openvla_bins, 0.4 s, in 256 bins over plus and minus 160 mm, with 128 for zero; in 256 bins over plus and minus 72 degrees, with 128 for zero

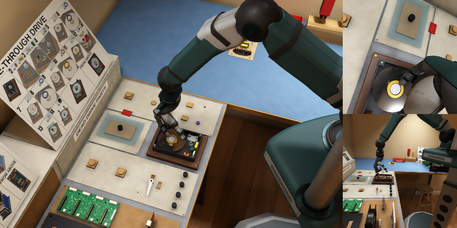R 8 68 1308, 42 83 37, -57 -8 82, 50, tips 15 1 124, 15 89 126, 6 43 74. Base. Camera 1145, 0 -62 -79

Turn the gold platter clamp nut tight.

119 130 126 128 182 196 134 128 128 128 128 129 127 128 128 128 128 128 128
